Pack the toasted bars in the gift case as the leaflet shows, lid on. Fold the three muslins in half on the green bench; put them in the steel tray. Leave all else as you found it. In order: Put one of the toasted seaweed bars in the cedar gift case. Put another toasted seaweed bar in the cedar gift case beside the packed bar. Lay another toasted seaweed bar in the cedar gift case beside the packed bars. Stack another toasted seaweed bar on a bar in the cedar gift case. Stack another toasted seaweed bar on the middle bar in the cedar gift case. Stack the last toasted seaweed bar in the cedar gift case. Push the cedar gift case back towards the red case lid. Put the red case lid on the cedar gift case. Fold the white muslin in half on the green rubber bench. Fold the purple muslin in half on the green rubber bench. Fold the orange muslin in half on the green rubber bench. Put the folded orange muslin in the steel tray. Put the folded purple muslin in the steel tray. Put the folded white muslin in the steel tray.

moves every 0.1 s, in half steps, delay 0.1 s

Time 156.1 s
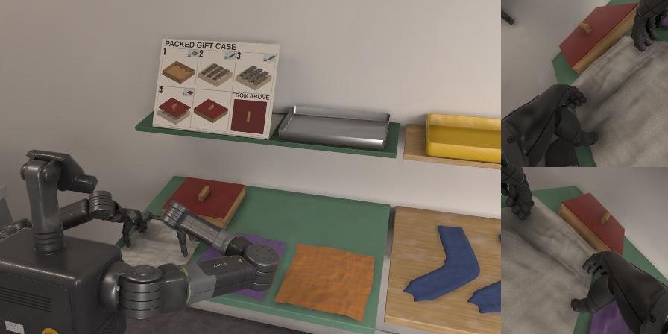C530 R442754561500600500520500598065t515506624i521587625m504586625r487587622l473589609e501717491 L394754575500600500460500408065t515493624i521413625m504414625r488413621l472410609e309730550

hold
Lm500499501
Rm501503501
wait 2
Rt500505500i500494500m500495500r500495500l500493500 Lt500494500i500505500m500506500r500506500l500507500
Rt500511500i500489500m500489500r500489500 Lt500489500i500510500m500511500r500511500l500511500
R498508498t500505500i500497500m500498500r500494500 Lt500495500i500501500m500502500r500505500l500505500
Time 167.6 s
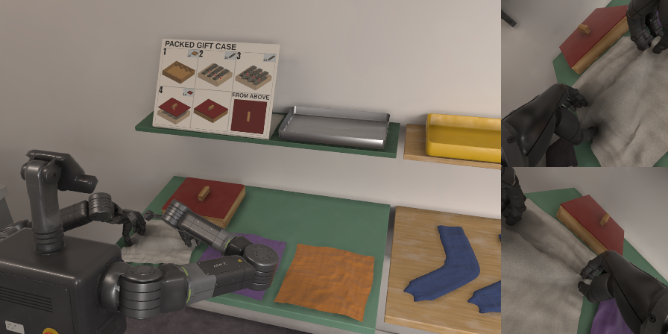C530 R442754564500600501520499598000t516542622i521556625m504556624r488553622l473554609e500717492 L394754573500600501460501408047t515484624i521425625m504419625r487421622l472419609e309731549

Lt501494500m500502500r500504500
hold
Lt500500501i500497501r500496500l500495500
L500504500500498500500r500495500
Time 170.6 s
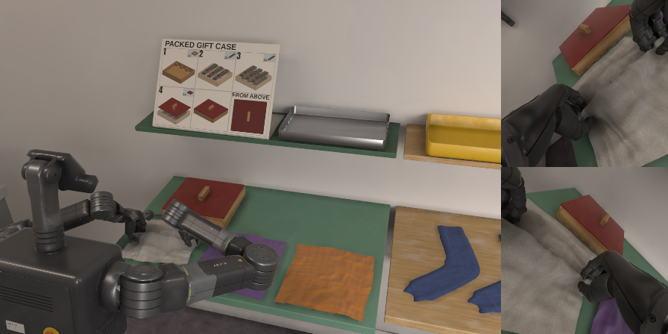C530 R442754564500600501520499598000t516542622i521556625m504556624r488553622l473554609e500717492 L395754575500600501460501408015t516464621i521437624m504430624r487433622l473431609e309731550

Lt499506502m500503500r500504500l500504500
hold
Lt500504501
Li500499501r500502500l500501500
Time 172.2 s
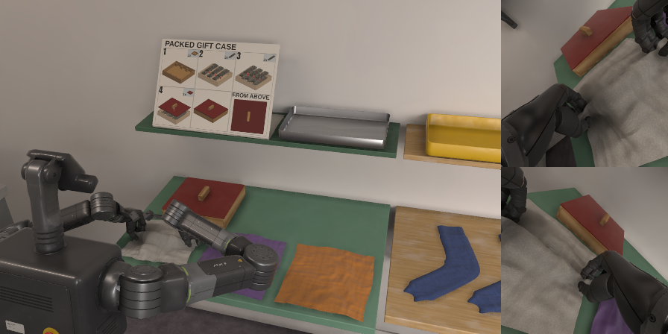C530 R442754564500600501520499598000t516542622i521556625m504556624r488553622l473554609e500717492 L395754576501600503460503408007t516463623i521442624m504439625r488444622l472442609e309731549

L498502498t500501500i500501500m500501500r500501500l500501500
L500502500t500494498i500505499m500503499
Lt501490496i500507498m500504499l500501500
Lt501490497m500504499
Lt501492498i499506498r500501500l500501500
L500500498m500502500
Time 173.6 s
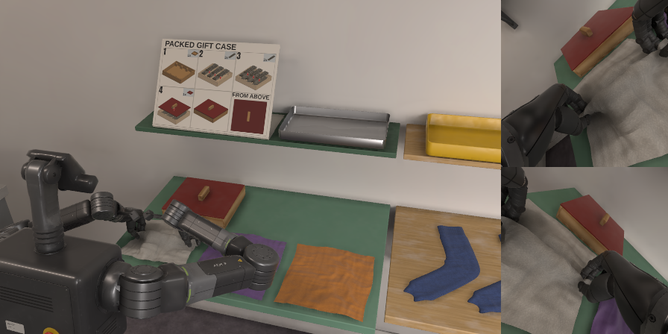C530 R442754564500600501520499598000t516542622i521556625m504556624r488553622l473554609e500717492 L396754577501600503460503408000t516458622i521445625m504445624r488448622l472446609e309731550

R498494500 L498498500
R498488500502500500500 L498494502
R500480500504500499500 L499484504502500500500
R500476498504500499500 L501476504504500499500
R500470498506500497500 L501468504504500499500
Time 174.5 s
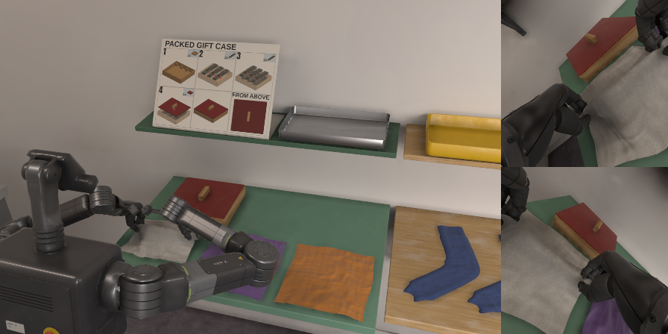C530 R443746565502600506520494598000t516542622i521556625m504556624r488553622l473554609e501715492 L396747579502600506460506409000t515458622i520445625m504446624r488449622l472447609e310729551

R505470511506500497500 L502470512506500499500
R504472513 L504470515506500499500
R504472513504500499500 L504470515506500499500
R504472515506500499500 L504470515506500499500
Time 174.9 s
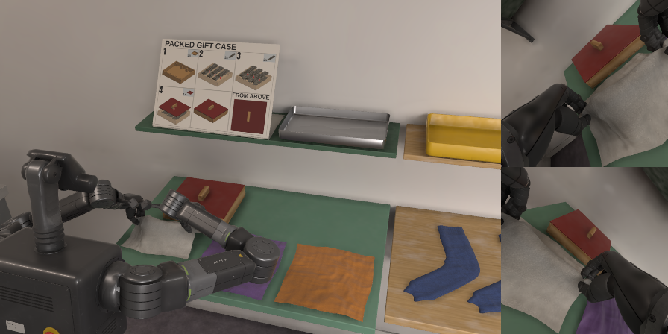C530 R443741567503599510519490598000t516542622i521556625m504556624r488553622l473554609e500713493 L397742582503600510461510409000t515458622i520445625m504446623r488449622l472447609e312726553

R504472515506500499500 L504470515506500499500
R504472515506500499500 L504472515506500499500
R504472515506500499500 L504474515506500497500
R506474517506500499500e499484506 L504474517
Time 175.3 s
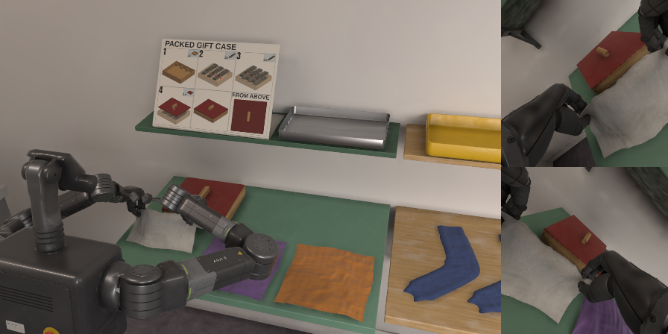C530 R445736571504599514519486597000t516542622i521556625m504556624r488553622l473554609e500711494 L398736585504599513461514409000t515458622i520445625m504446623r488449622l472447609e313724554

R506474519506500499500 L504474519506500499500
R506476519504500499500 L504476519506500499500
R506478519504500499500 L506478519
R505478521504500497500 L505476521504500499500
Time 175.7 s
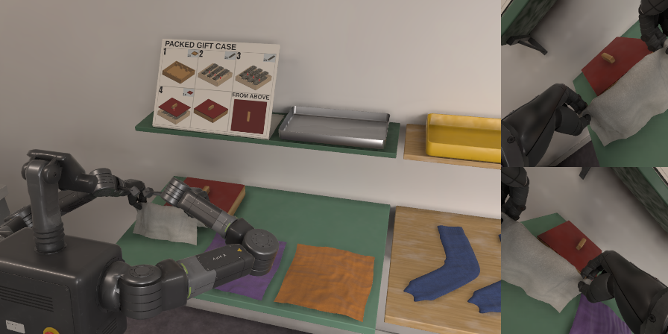C530 R446731575505598517519482597000t516542622i521556625m504556624r488553622l473554609e500708496 L399732589505598517461518410000t515458622i520445625m504446623r488449622l472447609e315722555

R507478521506500499500 L505478523504500499500
R507478521506500499500 L505480523506500497500e503486506
R509480521 L507480523e503486506
R505482521504500499500 L505482521504500499500
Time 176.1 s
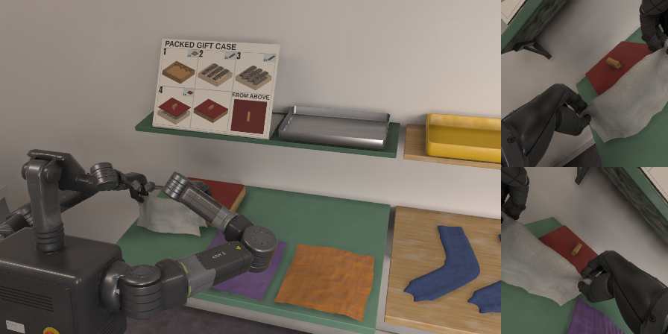C530 R448727579506598520519479596000t516542622i521556625m504556624r488553622l473554609e499706497 L400728594506598520461521410000t515458622i520445625m504446623r488449622l472447609e316719556

R506484517504500499500 L504484517504500499500
R503488510504500499500 L502488512
R501490506 L501490506
R499494504 L502494502502500500500
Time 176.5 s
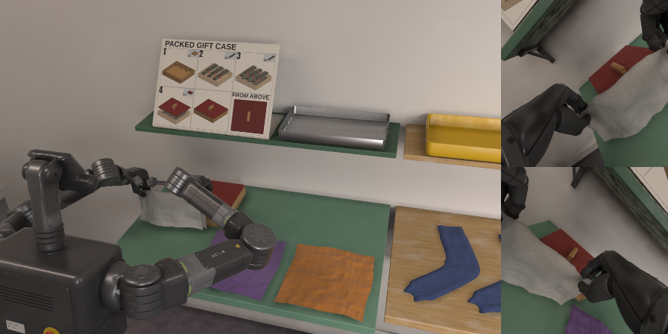C530 R449724583507597523519476595000t516542622i521556625m504556624r488553622l473554609e498705498 L401725598507597523461523411000t515458622i520445625m504446623r488449622l472447609e317717557

L500496500
hold
hold
hold
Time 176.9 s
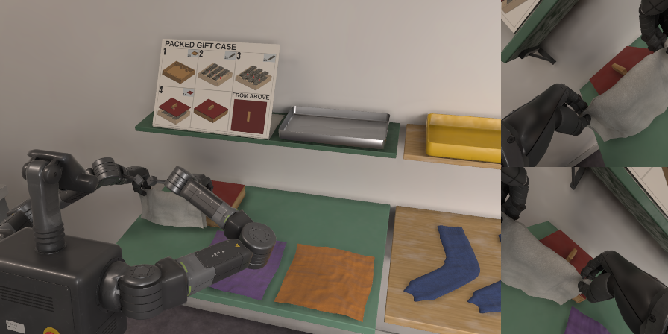C530 R449724584507597523519476595000t516542622i521556625m504556624r488553622l473554609e498705499 L402724599507597523461524411000t515458622i520445625m504446623r488449622l472447609e317717557

hold
hold
hold
hold
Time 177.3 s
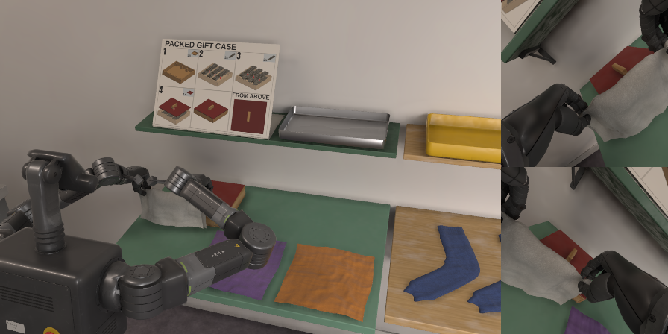C530 R449724584507597523519476595000t516542622i521556625m504556624r488553622l473554609e498705499 L401724599507597523461524411000t515458622i520445625m504446623r488449622l472447609e317717557

hold
R501502496 L498502498
R499506496 L497506496
R497512494502500498500 L497512494502500498500
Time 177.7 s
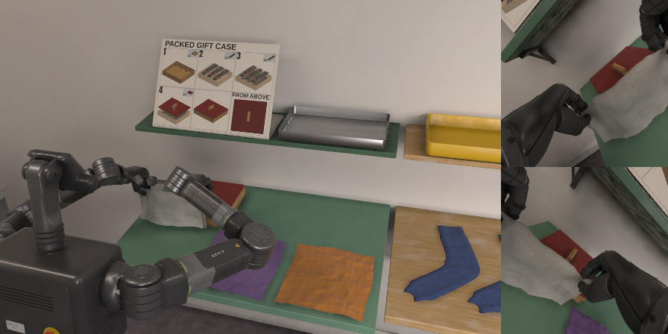C530 R449724584507597523519476595000t516542622i521556625m504556624r488553622l473554609e498705498 L401725599507597523461524411000t515458622i520445625m504446623r488449622l472447609e317717557

R497516492 L497514492
R498520488504500499500 L496520487502500498500
R498522488 L496522485502500498500
R496524483504500499500 L494522483504500499500
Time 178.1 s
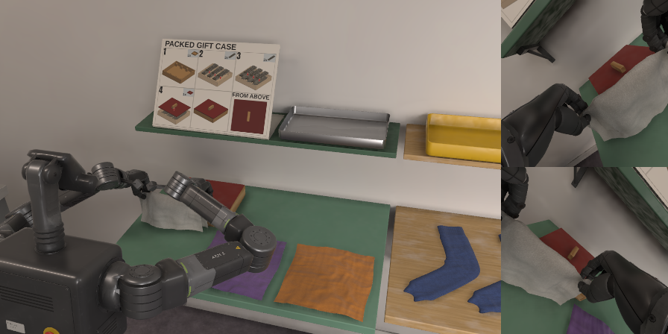C530 R449727583508597525519474595000t516542622i521556625m504556624r488553622l473554609e499708497 L401728597508597524462525411000t515458622i520445625m504446623r488449622l472447609e315720556

R496520483 L494520483504500499500
R495518479504500499500 L493518479504500499500
R493516477 L493516477504500499500
R491516475504500499500e508506487 L491514475
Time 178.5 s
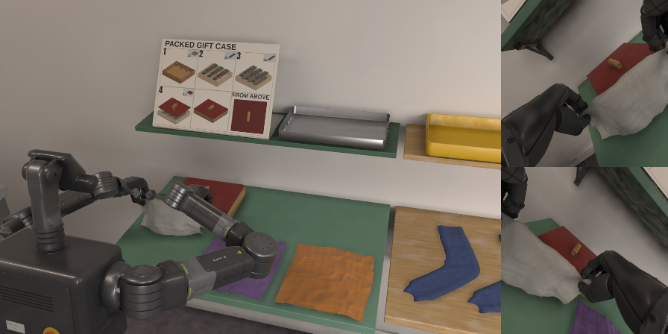C530 R448732580508596527518472594000t516542622i521556625m504556624r488553622l473554609e500711495 L400732594509596527462528412000t515458622i520445625m504446623r488449622l472447609e313723554

R491514475504500499500 L491514475504500501500
R493514475504500499500 L491514475
R493516475502500498500 L493514475504500499500
R493514475502500498500 L493514477
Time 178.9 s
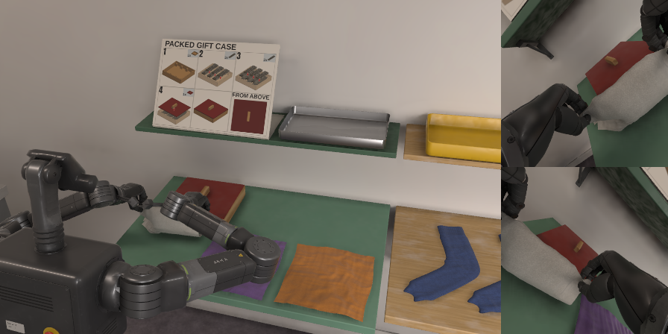C530 R446736575509595530518469593000t516542622i521556625m504556624r488553622l473554609e501712492 L398736589509595529462531413000t515458622i520445625m504446623r488449622l472447609e310726552

R493514475504500499500 L493516475504500499500
R491516475 L491514475
R491516475504500499500 L491516475504500499500
R493516475 L491514475e485506492
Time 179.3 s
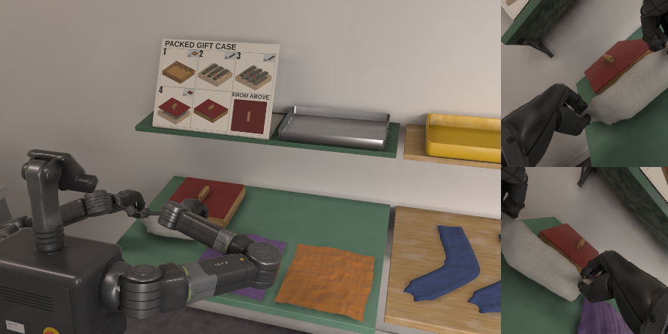C530 R445739570510594532518467593000t516542622i521556625m504556624r488553622l473554609e502715490 L397739585510594532463533413000t515458622i520445625m504446623r488449622l472447609e308729550

R493516475504500499500 L493516475504500499500
R493516475 L493514475
R491516475504500499500 L493518477504500501500
R493516477 L493516477
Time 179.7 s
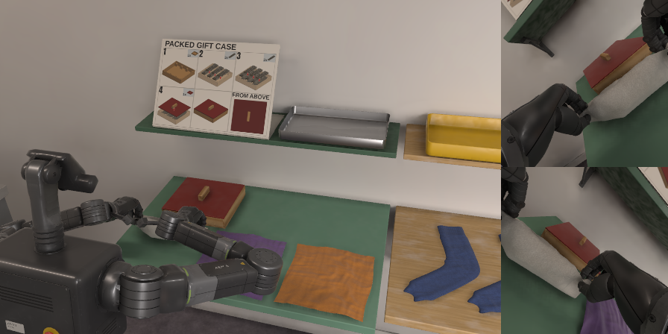C530 R444743566511593534518464592000t516542622i521556625m504556624r488553622l473554609e503718487 L396742580511593534463536414000t515458622i520445625m504446623r488449622l472447609e306731549

R491518475504500499500 L491516475504500499500
R493514475 L491514475
R491514475504500499500 L491516475504500499500
R493514477e503506492 L493516475
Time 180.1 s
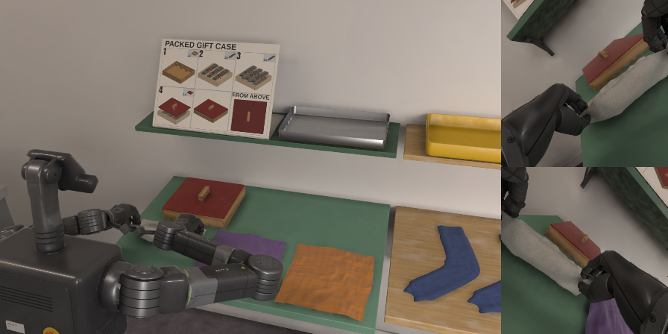C530 R442746561512592537517462591000t516542622i521556625m504556624r488553622l473554609e503721485 L394746576512592536463538415000t515458622i520445625m504446623r488449622l472447609e303734546

R493516475 L493516475502500500500
R493514475502500498500 L493514477502500500500
R491514475 L493514477502500498500
R493514477504500499500 L493514477502500498500
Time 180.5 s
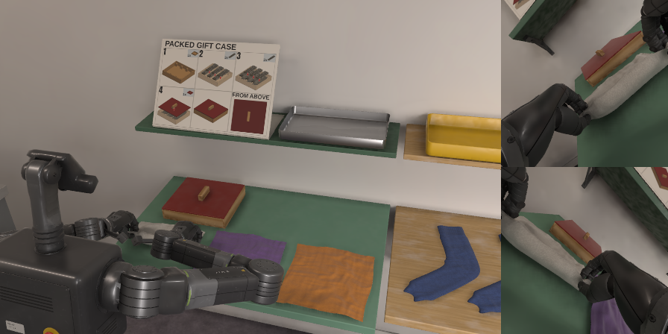C530 R441749556512592538517460590000t516542622i521556625m504556624r488553622l473554609e503723483 L393749571512592538463540416000t515458622i520445625m504446623r488449622l472447609e302736544

R493512479 L493510479
R496508483 L494506485502500500500
R497504490 L495504489
R499502494
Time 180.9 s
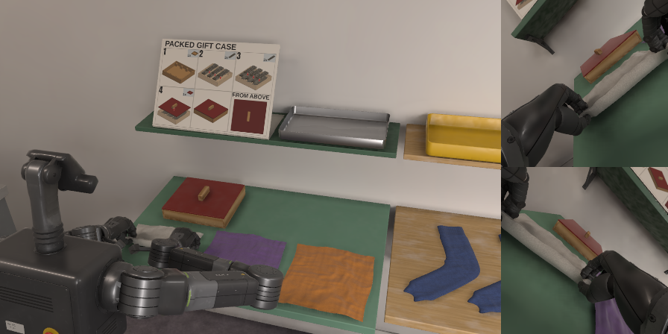C530 R439752553513591540517458589000t516542622i521556625m504556624r488553622l473554609e503725481 L392752567513591539463541417000t515458622i520445625m504446623r488449622l472447609e301739542

hold
Rm500498499 L500498498
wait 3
Rt501507498i499495499m500500499r500502500l499502501 Lt501493497i500507497m500499500r500498500l500498501
R498496498t500495501i500504500m500508501r499510501l499510501 L498496498502500500500t500505501i501496500m500491502r500490501l498491501
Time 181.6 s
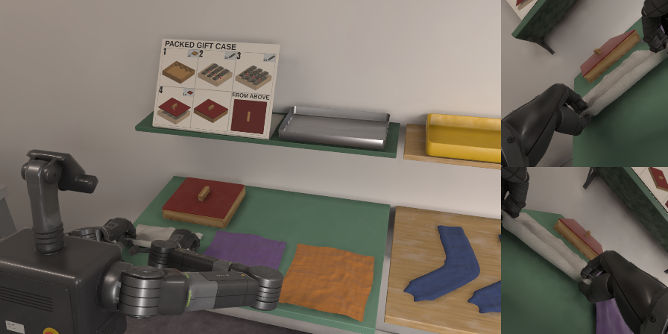C530 R439752552513591540517458589000t516542622i521557625m504556624r488553622l473554609e503726481 L391752567513591540463541417000t515458622i520445625m504446623r488449622l472447609e301739541

R499494496t499481502i500515500m500517501r500518500l499517501 L499494496t500519503i501484501m500483502r500478501l500484501
R499492496502500500500t499476502i500518500m500518501r500521500l500517500 L499494496t499524502i500480500m500480501r500482500l500482500
R499492496i500515501r501514499l500510500 L499494496r500490499l501487500
R499492496r500508499l501509499 L499494496t500510500m500493500r500492499l501490499e499492504
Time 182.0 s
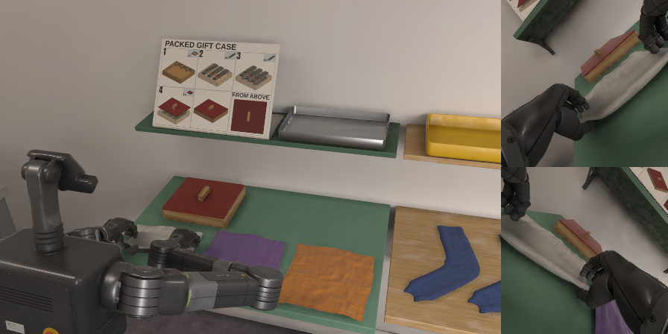C530 R439752552513590541517458589032t515525624i521572625m504572625r487572622l472571610e503726481 L391752567512591540463542417031t515475624i521429625m504428625r487430622l471430610e301739541

R497494496t500493500 L499494494t500507500i500498500l501494499
R497494496t500494501r500501500 L499494494t500506500l501496499
R497494496t500495501 L499494494t500505500
L499494496502500500500t500504501
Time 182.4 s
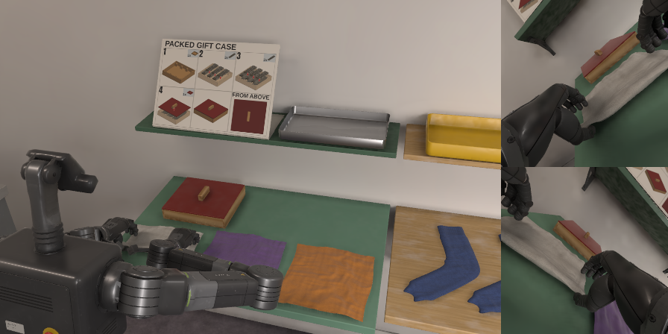C530 R439751551513591541517458589043t515518624i521575626m504575625r487576621l472578609e503725481 L391751566512591540463542417043t515482624i521424625m504424625r487424622l472422609e301738542

Lt500501501
Rt501499500 Lt500498500
R500498498 Lt500497500
hold
Rt501500500
hold
R499496496t500494500i500506500m500506501r500506500l500505500 L499496496498500500500t500506500i500494500m500494500r500494500l500494500
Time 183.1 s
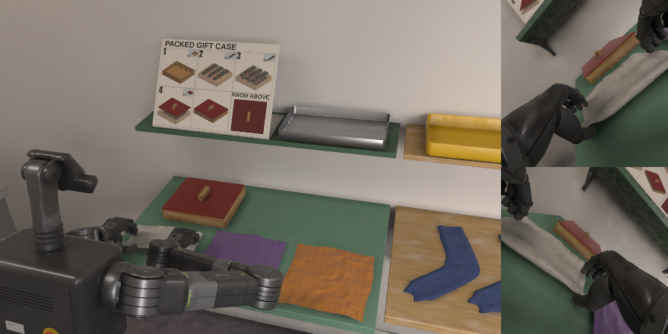C530 R439750551513591541517458589045t515516625i521575626m504575625r488576622l472578609e503725481 L391750565512590541463542417043t515482624i521424625m504424625r487423622l473422609e301738542

R497490492496500501500t500490500i500512500m500512501r500511500l500511500 L497490492496500499500t500512500i500488500m500488500r500489500l500488500
R496484485494500501500t500486500i500515500m500516500r500515500l500515498 L496484487494500501500t500516500i500484500m500485500r500485500l500485498
R494478483492500503500t500489500r500511500l500510498 L496478485492500503500i500489500
R496478485490500503500 L496476487490500503500
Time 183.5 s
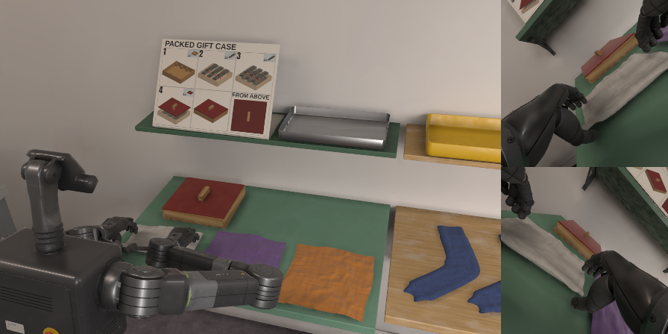C530 R438749549512591539517460590064t515507625i521586626m504586626r488586622l472589609e503725482 L391749564512591539463540416064t515492625i521414625m504414625r487413622l472410609e301738543

R497474490490500503500t500498500l500501500 L497474490488502502500
R499472494488500502500e502476516 L499472496488502502500
R498472498487500504500e502474516 L500472498487500504500l499497499
R498472500487500504500 L500474498489500505500
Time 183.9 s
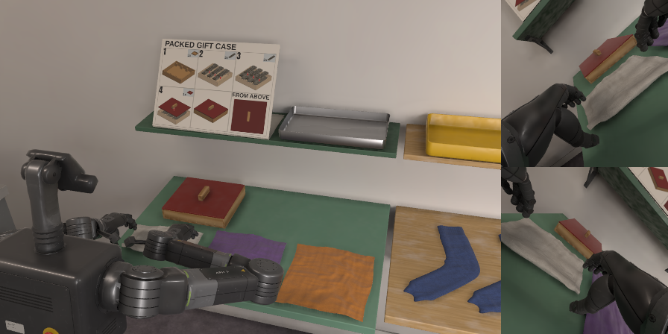C530 R438745547510594532518467593076t515501625i521591626m504592625r488592622l472594608e503722484 L390745562510594531462533414075t515499624i521408625m504408625r487408622l473409608e304735545

R498476498490500503500 L498476498490500503500
R498480498492500503500 L498480498492500503500
R500484498 L498484498
R500490498 L500492498498500502500
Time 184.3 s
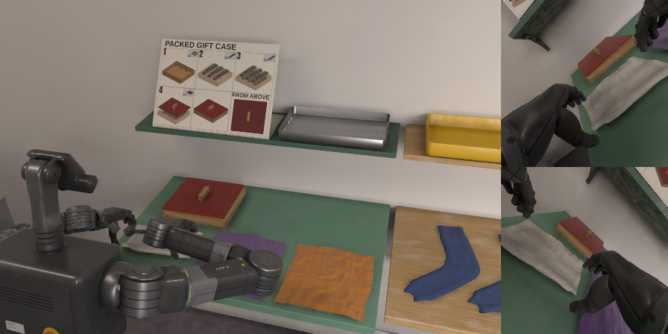C530 R438740547507597524519475595076t515501625i521591626m504592625r488592622l472593608e503718487 L390740562508597524461526411075t515499624i521408625m504408625r487408622l472406608e307733548

R500494498498500500500 L500494498
hold
hold
hold
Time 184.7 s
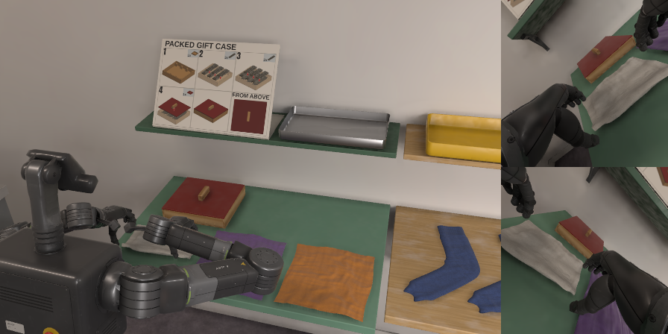C530 R438739547507597523519476595076t515501625i521591626m504592625r488592622l472593608e503717488 L390739562507597523461524411075t515499624i521408625m504408625r487408622l472406608e308732548

B500497500
B500489500
L500498498 B500477500
R504500497 B500464500
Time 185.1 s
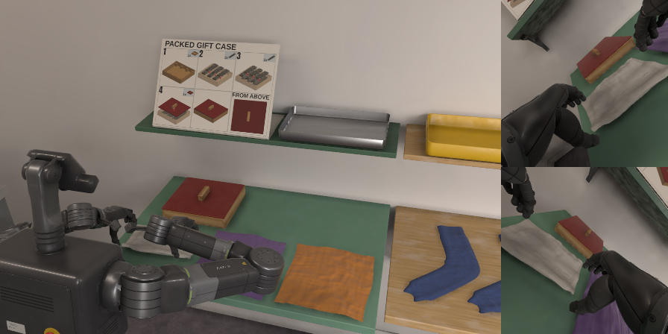C530 R439739546508597523519476595076t515501625i521591626m504592625r488592622l472593608e504717487 L392739561508597523461524411075t515499624i521408625m504408625r487408622l472406608e310732548

B500453499
B500445499
B500438499
B500435500
